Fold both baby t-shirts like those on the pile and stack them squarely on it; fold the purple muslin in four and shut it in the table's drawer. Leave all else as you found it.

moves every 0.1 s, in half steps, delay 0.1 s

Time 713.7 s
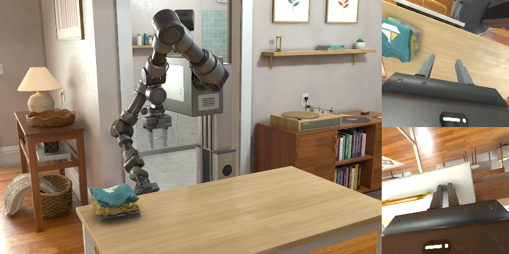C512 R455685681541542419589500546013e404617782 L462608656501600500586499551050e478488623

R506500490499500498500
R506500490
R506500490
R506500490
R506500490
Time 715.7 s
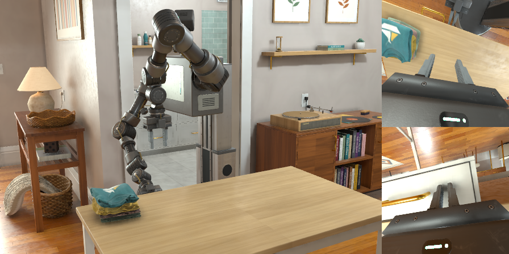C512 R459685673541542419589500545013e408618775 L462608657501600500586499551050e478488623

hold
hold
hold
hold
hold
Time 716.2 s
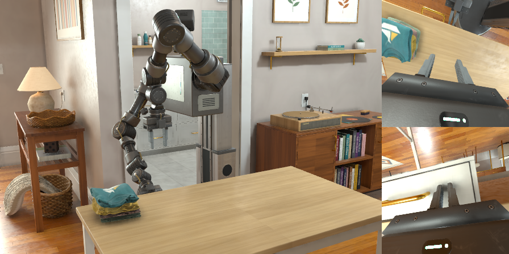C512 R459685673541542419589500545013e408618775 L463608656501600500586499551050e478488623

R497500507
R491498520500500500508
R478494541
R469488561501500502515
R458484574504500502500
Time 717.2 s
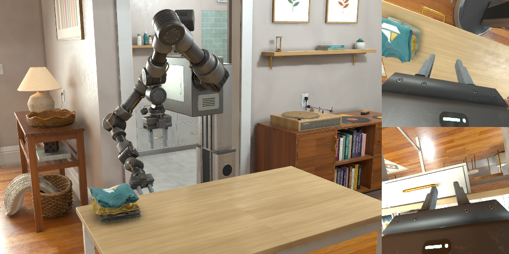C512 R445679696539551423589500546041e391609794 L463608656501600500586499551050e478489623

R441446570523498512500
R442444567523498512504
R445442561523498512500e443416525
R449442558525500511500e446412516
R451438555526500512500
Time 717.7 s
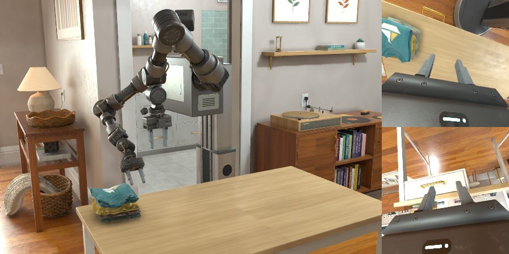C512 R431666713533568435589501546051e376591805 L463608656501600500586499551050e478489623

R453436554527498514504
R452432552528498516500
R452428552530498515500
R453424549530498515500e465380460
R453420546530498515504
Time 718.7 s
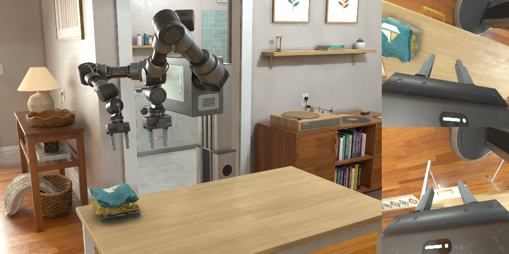C512 R409629736514595472588501548059e360538796 L463608656501600500586499551050e478488623

R486464511512500504500
R494484506507500503500
R497494502503500501500
hold
R500500500
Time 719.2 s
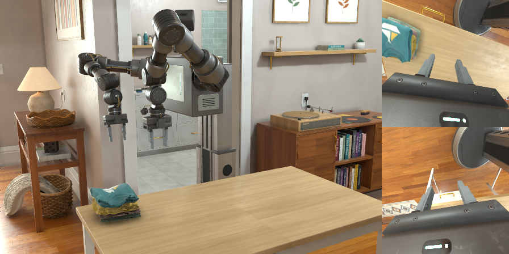C512 R406621739509598481587501549059e361527793 L463608656501600500586499551050e478488623

hold
hold
R500500500
hold
hold
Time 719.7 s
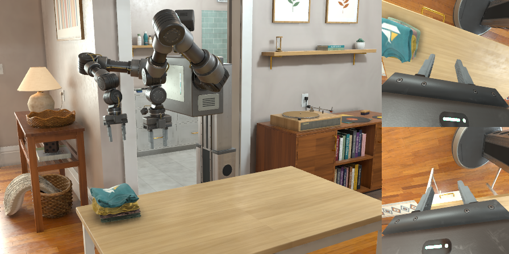C512 R406621739509598482587501549059e361527793 L463608656501600500586499551050e478488623

hold
hold
hold
hold
hold
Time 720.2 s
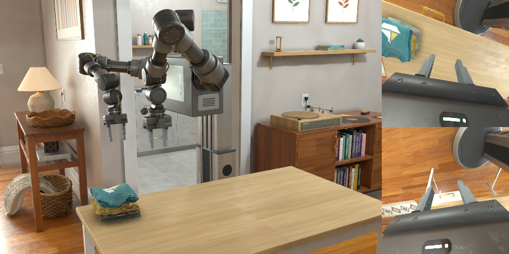C512 R406621739509598482587501549059e361527793 L463608656501600500586499551050e478488623

done
